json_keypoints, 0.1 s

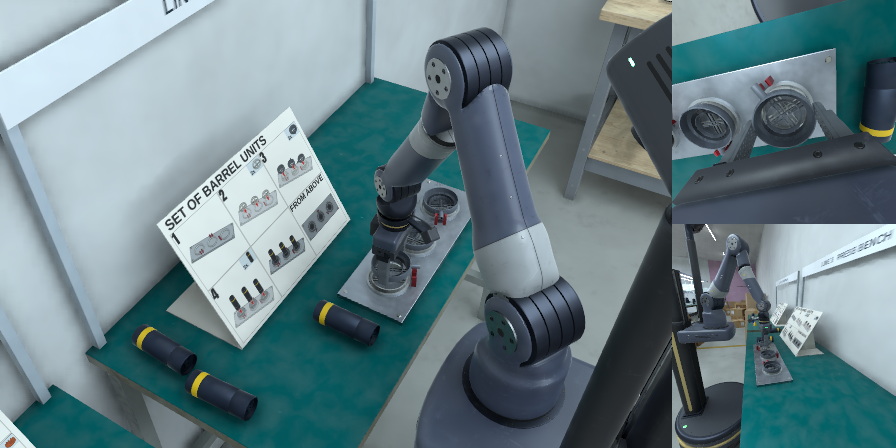R 375 -193 64, 1 -1 -100, -8 100 -1, 81. Base. Camera -5 666 1069, 37 -62 -69, -86 -50 -1
{"arm": {"points": [374.4, -192.3, 183.7, 379.4, -243.4, 64.0, 370.8, -142.6, 63.3]}, "base": [0.0, 0.0, 0.000]}

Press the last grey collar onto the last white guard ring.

{"arm": {"points": [374.7, -191.6, 182.8, 378.8, -237.0, 63.0, 371.5, -147.3, 62.6]}, "base": [0.0, 0.2, 0.000]}
